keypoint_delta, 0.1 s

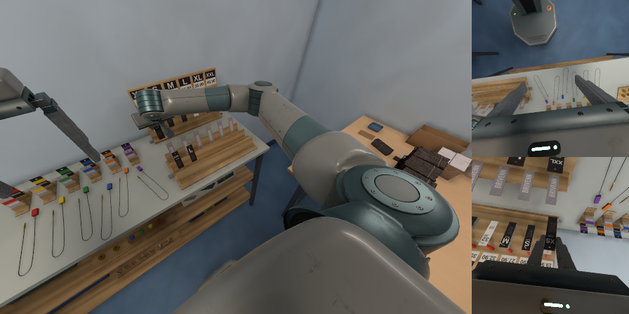R -347 428 557, -41 72 57, -81 1 -59, 27. L -353 247 179, 0 100 0, -80 0 -60, 128. Base. Camera 619, 0 75 66, 100 0 0

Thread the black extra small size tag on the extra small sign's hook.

R491514512495498498502498503 L500500500 B500500500
